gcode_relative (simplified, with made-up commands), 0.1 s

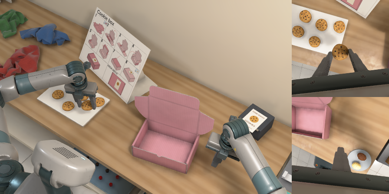R 587 -264 170, 6 20 -98, 10 -98 -20, 0. L 650 359 122, 17 4 -98, 26 -96 0, 56. Base. Camera -335 -474 1581, 58 32 -75, 46 -89 -2

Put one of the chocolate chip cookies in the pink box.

T1 G91 G1 X0.6 Y-0.3 Z-0.4 A0.0 B0.0 C0.0 S0.5
T2 G91 G1 X1.0 Y-27.7 Z0.1 A0.0 B-0.2 C-0.6 S54.5
